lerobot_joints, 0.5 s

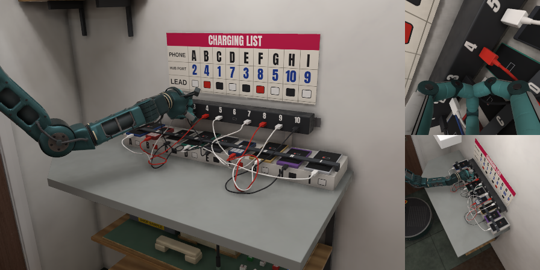R joints 0 28 76 77 -29 108, 733 103 132, 73 39 -56, -49 -26 -83, 0, tips 0 -4 137, 7 4 138, -7 4 137. Torso joints 672. Base. Camera 146 -1018 491, 46 82 -33, 87 -50 -3
{"j1.pos": 0.3, "j2.pos": 27.7, "j3.pos": 76.2, "j4.pos": 76.6, "j5.pos": -28.7, "j6.pos": 108.4, "grip.pos": 0, "thumb_x.pos": 0.0, "thumb_y.pos": -4.4, "thumb_z.pos": 136.8, "index_x.pos": 7.1, "index_y.pos": 4.1, "index_z.pos": 137.5, "middle_x.pos": -6.9, "middle_y.pos": 4.0, "middle_z.pos": 137.3, "t1.pos": 672.3, "forward.pos": 0.0, "left.pos": 0.0, "turn_left.pos": 0.0}

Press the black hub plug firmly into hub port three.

{"j1.pos": 0.9, "j2.pos": 26.3, "j3.pos": 79.4, "j4.pos": 74.1, "j5.pos": -29.7, "j6.pos": 111.3, "grip.pos": 0, "thumb_x.pos": 0.0, "thumb_y.pos": -1.9, "thumb_z.pos": 130.9, "index_x.pos": -1.4, "index_y.pos": -0.9, "index_z.pos": 127.7, "middle_x.pos": 1.2, "middle_y.pos": -1.1, "middle_z.pos": 127.5, "t1.pos": 672.2, "forward.pos": 0.1, "left.pos": 0.0, "turn_left.pos": 0.0}
